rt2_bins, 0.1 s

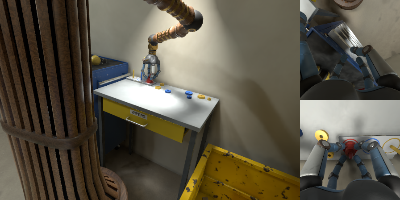R 714 -183 923, 0 1 -100, 87 50 0, 45, tips 0 -34 178, 31 0 179, 0 31 179, -30 0 178. L 398 339 1033, 0 0 -100, -99 14 0, 20, tips 0 14 179, 140 0 161, 0 -26 179, -45 0 179. Base. Camera -623 -560 1342, 88 24 -41, 30 -95 8

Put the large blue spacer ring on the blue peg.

0 128 128 128 128 128 128 189 128 127 129 128 128 128 128 129 128 127 128 128 128 128 128 128 128 128 229 128 128 128 128 128 128 128 128 128 128 128 128 128 128 128
